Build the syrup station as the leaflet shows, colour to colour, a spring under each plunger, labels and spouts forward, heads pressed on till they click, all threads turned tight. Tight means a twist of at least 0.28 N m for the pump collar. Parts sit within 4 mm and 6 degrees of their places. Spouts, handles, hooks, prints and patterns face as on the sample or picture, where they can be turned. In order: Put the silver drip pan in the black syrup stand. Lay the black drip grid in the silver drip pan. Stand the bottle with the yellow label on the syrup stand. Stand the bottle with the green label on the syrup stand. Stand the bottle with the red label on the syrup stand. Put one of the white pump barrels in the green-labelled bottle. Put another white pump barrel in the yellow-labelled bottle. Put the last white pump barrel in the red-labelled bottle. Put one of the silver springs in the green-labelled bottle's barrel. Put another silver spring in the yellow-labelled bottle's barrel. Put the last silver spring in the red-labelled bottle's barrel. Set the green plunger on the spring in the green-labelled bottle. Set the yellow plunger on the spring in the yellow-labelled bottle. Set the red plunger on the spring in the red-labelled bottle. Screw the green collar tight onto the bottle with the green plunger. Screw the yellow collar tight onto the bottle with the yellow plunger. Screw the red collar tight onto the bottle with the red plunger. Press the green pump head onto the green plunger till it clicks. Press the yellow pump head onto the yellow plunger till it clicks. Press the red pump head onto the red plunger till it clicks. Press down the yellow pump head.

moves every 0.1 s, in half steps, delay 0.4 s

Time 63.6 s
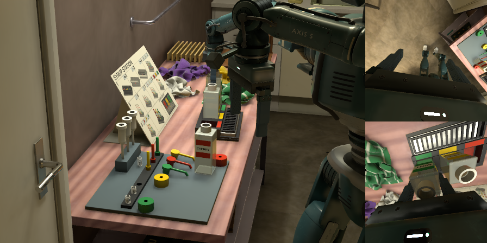C523 R532685790499600500484500401056e570603731 L534614522499600500468500595110e598573485

hold
R500508500
R500518500
R500524500
R500528500
R500524500
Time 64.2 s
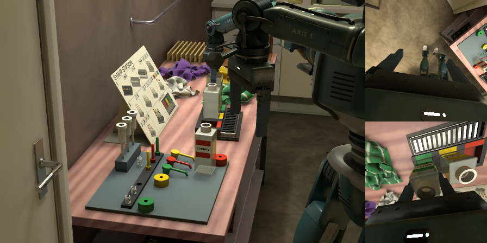C523 R532686790499600500484500401056e569604731 L534614522499600500468500595110e598573485

R500516500
R500508500
hold
hold
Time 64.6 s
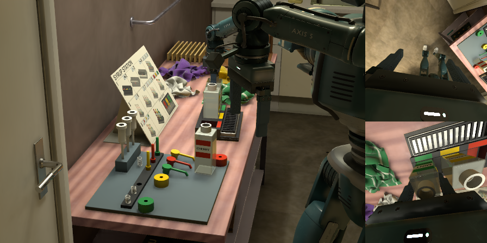C523 R532691790499600500484500401056e567607730 L534614522499600500468500595110e598573485

R500502500500498500510
R500502500500498500509
hold
hold
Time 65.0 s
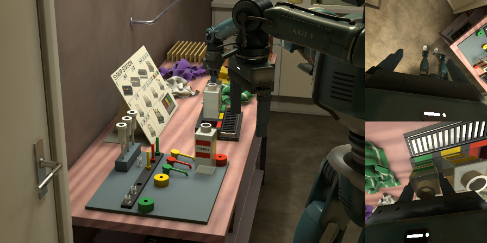C523 R532692790499600500484499401056e566608730 L534614522499600500468500595110e598573485

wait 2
R500482500
R500462500
R500444500500502500500e534474511
R500438498498500500500
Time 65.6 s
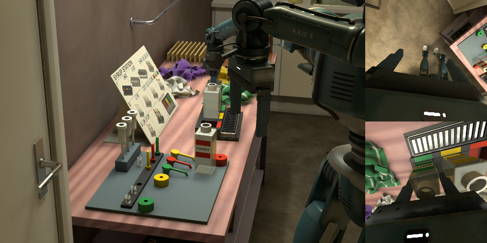C523 R532692790499600500485499401065e566608730 L534614522499600500468500595110e598573485

R500442492498492500500
R498450484500482500503
R495464468500472500500
R495478456500466500500
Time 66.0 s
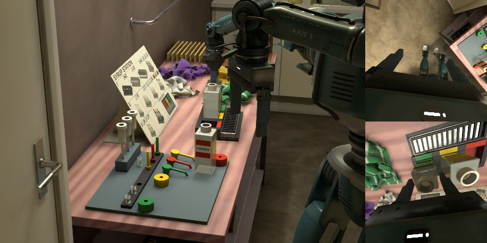C523 R532684790499600499484499401065e572603732 L534614522499600500468500595110e598573485

R495488450500462500500
R495494450498462500500
R495496450498462500500
R493496450500464500500
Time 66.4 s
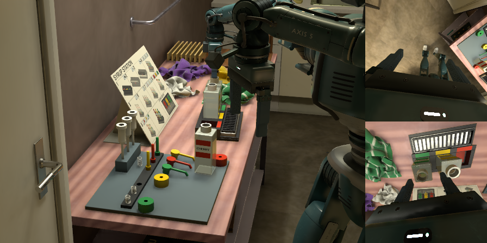C523 R531674785500600499500499400068e580594732 L534614522499600500468500595110e598573485

R495494450500464500500
R496496448498464500500
R494498448498462500500e520492499
R493498450500462500500e518494499
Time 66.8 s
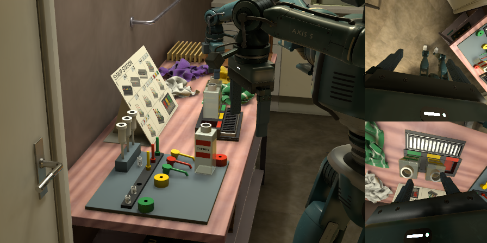C523 R531672774500600499529499404068e586589732 L534614522499600500468500595110e598573485

R493498450500462500500e514492498
R495498450498464500500e512494498
R496498448498464500500
R496500448500462500500
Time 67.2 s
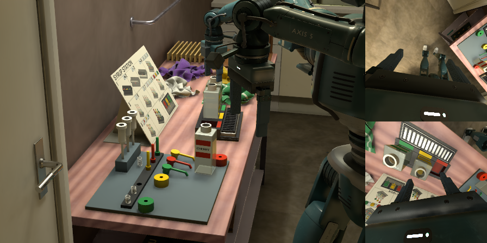C523 R529672763500600499555499416068e590586731 L534614522499600500468500595110e598573485

R495498450500462500500
R493500450498464500500
R494500448498464500500
R496500448500462500500
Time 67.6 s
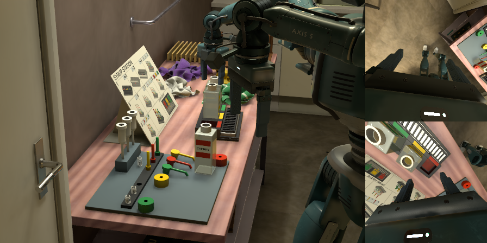C523 R528671751500600499576499435068e592584731 L534614522499600500468500595110e598573485

R495500450500462500500
R495500450500464500500
R496500448498464500500e500506502
R494500448498464500500e496506502
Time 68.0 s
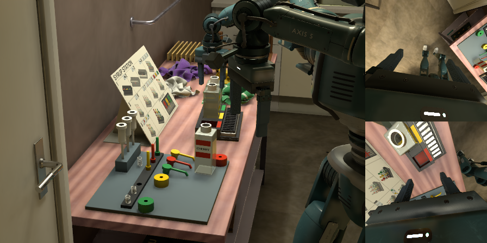C523 R527671740501600499591499459068e593583730 L534614522499600500468500595110e598573485

R494500448500462500500e494506502
R495500450500462500500
R494500448500462500500
R495500450500464500500
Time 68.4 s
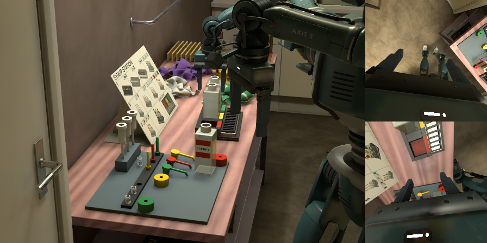C523 R526671729501600499599499486068e592584730 L534614522499600500468500595110e598573485

R495502450500464500500
R494502448498462500500
R494502448498462500500
R496500448500464500500
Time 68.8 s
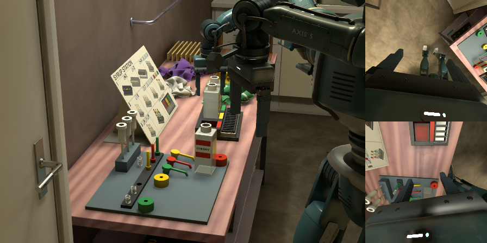C523 R525671718501600500599499514068e590585731 L534614522499600500468500595110e598573485

R495500450500464500500
R495500450498462500500
R494502448498462500500
R494502448500464502500
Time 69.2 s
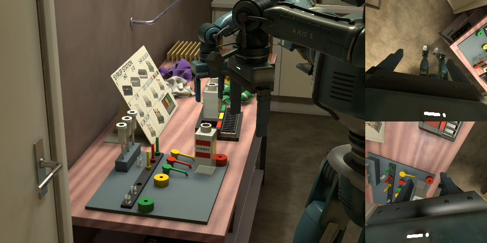C523 R523671707501600500591499541068e586587731 L534614522499600500468500595110e598573485

R496502448500464502500
R495502450500464500500
R495504450500462500500
R494504448500462500500
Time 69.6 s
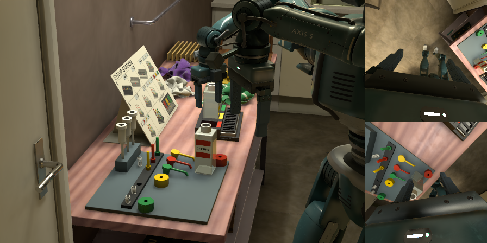C523 R522672696501600500576499565068e581590731 L534614522499600500468500595110e598573485

R496504448500462500500
R495506450498464500500
R495508458498470500500
R497510468500480500500
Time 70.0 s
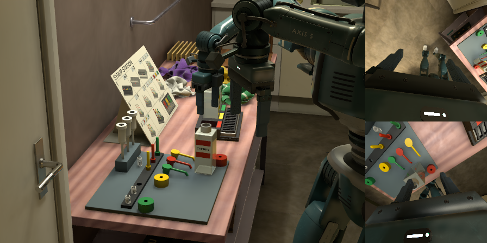C523 R521672685500600501554499584068e573596731 L534614522499600500468500595110e598573485

R499506480500490500500
R500502494
hold
hold
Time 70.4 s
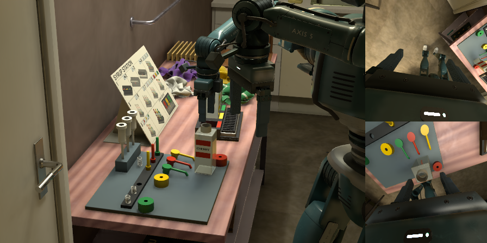C523 R520674675500600500532500595068e566602730 L534614522499600500468500595110e598573485

R500516500
R498530500
R498540500
R500544500
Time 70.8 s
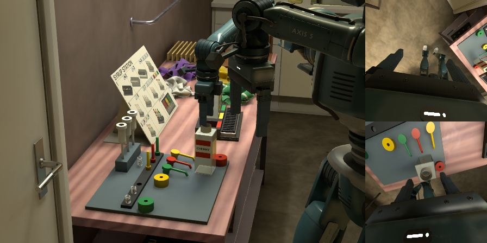C523 R520674673500600500530500595068e565603730 L534614522499600500468500595110e598573485

R500546500
R502546500
R500540500
R500532500
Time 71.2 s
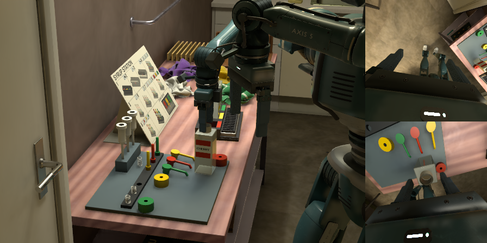C523 R520682673501600500530500595068e563605729 L534614522499600500468500595110e598573485

R500518500
R500506500
hold
R500500500500500500484
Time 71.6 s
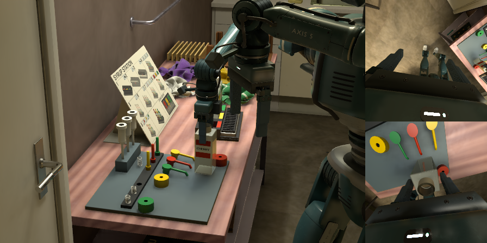C523 R520691673501600500530499595068e561608728 L534614522499600500468500595110e598573485

hold
hold
hold
hold
hold
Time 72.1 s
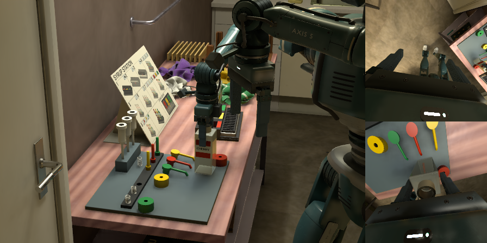C523 R520692673500600500530500595063e561608728 L534614522499600500468500595110e598573485

R500500500500500500494
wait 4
R500480502500494500490
R500462504500486500500
R502450514500476502500
R501446526500466500500
R503452540500462500500
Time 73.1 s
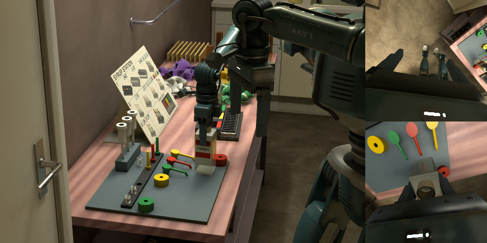C523 R520691673501600500530500596056e561608728 L534614522499600500468500595110e598573485

R503462550500462500500e548462511
R504472556498462500500
R504480560500462500500
R504488564500462500500
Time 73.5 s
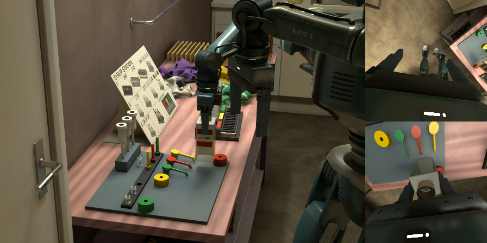C523 R520680677500600500509500600056e568600730 L534614522499600500468500595110e598573485

R504492564500462500500
R506494564502462500500
R506496564502462500500
R504498564500462500500
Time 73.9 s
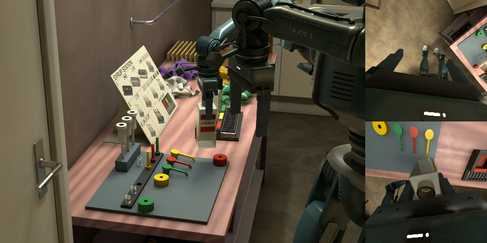C523 R521675690500600500481500598056e578592732 L534614522499600500468500595110e598573485

R504500564500460500500
R504502566500460500500e526496501
R506504564500462500500
R506504564502462500500
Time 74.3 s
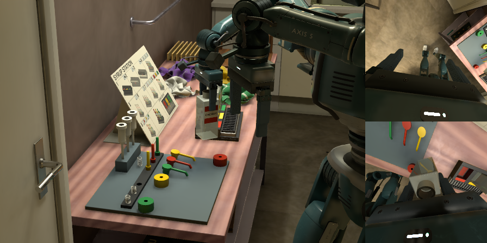C523 R522674704500600500454500589056e584587731 L534614522499600500468500595110e598573485

R506504564502460500500
R504502564500460500500
R504504564500462500500
R504506564502462500500
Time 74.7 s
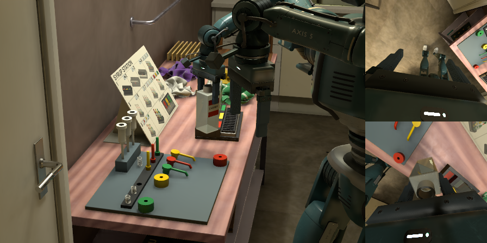C523 R523674718500600500431500572056e589586731 L534614522499600500468500595110e598573485

R506506564502460500500
R506508564500460498500
R504510562500462500500
R505512550500470500500
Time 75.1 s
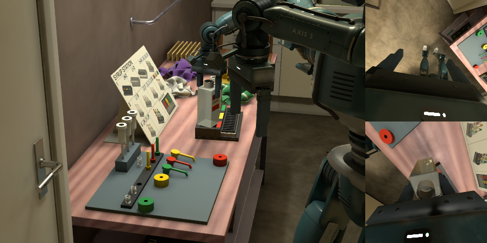C523 R525675732500600500413500549056e590586731 L534614522499600500468500595110e598573485

R503512538502480500500
R501508520502490500500
R500504506500496500500
hold
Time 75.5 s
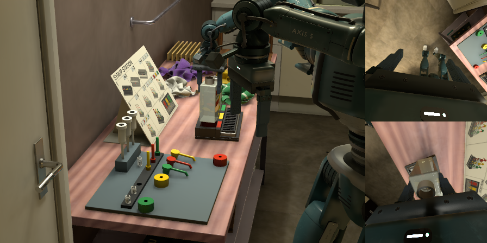C523 R526677745500600500403500523056e590588732 L534614522499600500468500595110e598573485

hold
hold
hold
R500506500
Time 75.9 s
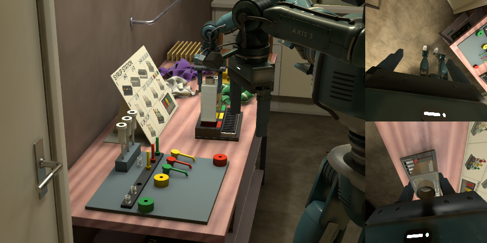C523 R526679749500600500401500516056e589589732 L534614522499600500468500595110e598573485

R500514500500498498500e498510502
R500518500
R500520500
R500522498
R500520498
R502512500
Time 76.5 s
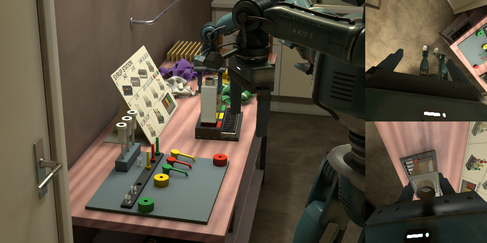C523 R526681749501600500401501515056e588590732 L534614522499600500468500595110e598573485

hold
hold
hold
R500508500
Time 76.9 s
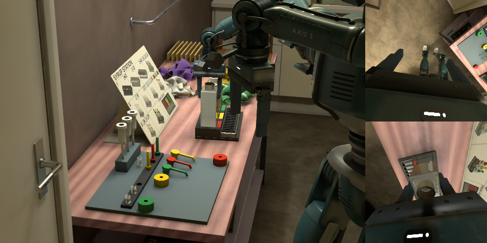C523 R526685749501600501401501515056e587591732 L534614522499600500468500595110e598573485

R502518500
R502526500
R502528500
R500522500
R500516500
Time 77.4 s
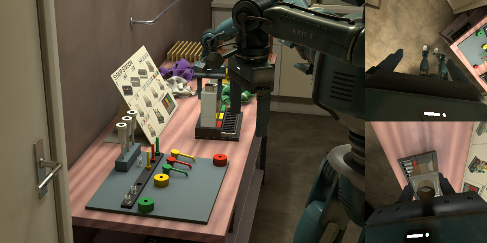C523 R526687749501600501401500515056e586592732 L534614522499600500468500595110e598573485

hold
R502502500
hold
hold
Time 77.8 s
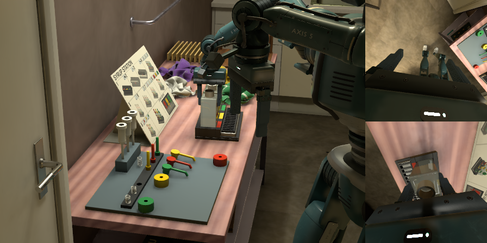C523 R526692749501600500401501515056e584594732 L534614522499600500468500595110e598573485

R502502500500500500510
R500502500500500500509
hold
R500500500
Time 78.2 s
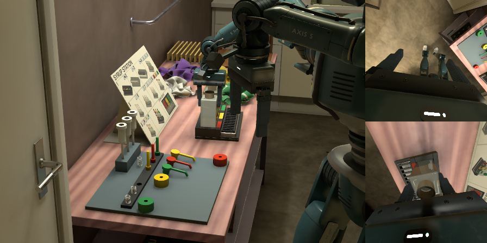C523 R526692749500600501401500515056e584594732 L534614522499600500468500595110e598573485

hold
R500500500
hold
hold
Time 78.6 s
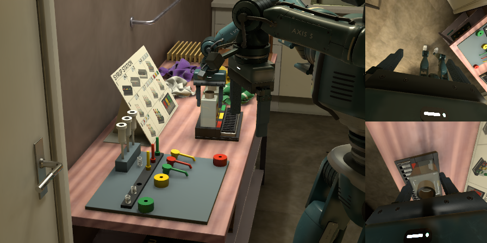C523 R526693749500600501401500515065e584594733 L534614522499600500468500595110e598573485

hold
R500480500
R500458500
R500444500
R498438498
R488440492e518492499
R473448481498500500480
R447462462
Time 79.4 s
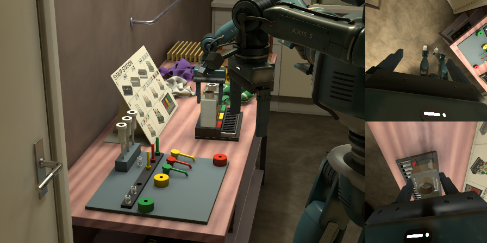C523 R526687749500600501401500515065e587591732 L534614522499600500468500595110e598573485

R424478444
R410488433
R410494433
R410498431
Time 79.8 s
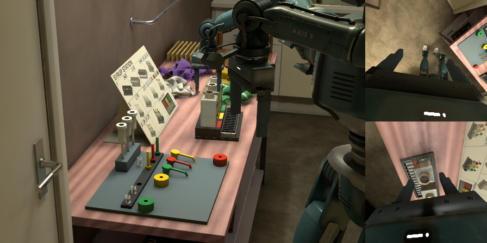C523 R522674746500600500401500515056e587590732 L534614522499600500468500595110e598573485

R412500433
R410500433
R410502433
R410504431
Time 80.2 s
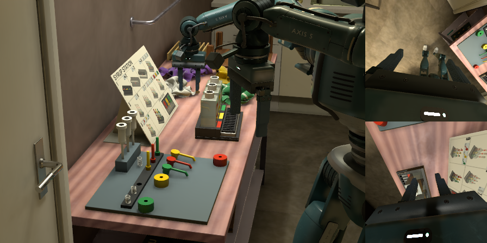C523 R503672732501600500401501515045e572598731 L534614522499600500468500595110e598573485

R410504431
R412506435e414540441
R418508440
R435510452
